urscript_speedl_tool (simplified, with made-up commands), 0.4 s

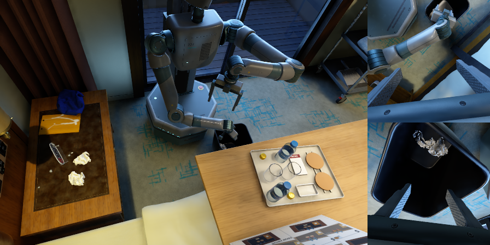R 485 1481 906, 36 88 29, -63 0 78, 83. L 295 994 800, -4 100 -8, 92 0 -39, 128. Base. Camera 1769, 7 83 55, 100 -9 0

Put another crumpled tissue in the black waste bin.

right: speedl(in_tool([0.000, 0.000, 0.001, -0.01, -0.01, -0.01]), a=5)
right: rq_move(57)
left: speedl(in_tool([0.000, 0.000, 0.000, 0.00, 0.00, 0.00]), a=5)
left: rq_move(0)
set_base([0.000, 0.000, 0.000])
